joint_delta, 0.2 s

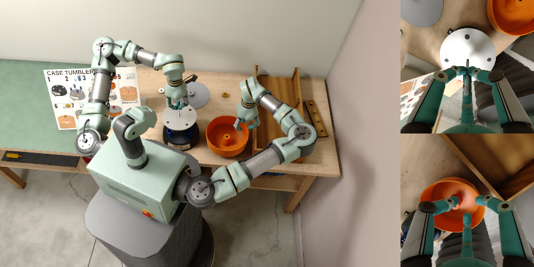R joints 107 43 -102 107 -112 104 -4, 478 -215 140, 0 0 -100, -83 -55 0, 36, tips 0 -26 147, 23 13 146, -22 13 146. L joints 111 25 -88 115 -105 112 -36, 393 65 224, 0 1 -100, 0 -100 -1, 2, tips 0 10 146, 8 -5 147, -7 -4 146. Torso joints 344. Base. Camera -301 -392 1238, 50 25 -83, 43 -90 -2

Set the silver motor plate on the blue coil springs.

R501500500501500501500501t500500500i501501500m500500500 L494499503509500493514498t500490495i487508492m512507492 B500500500
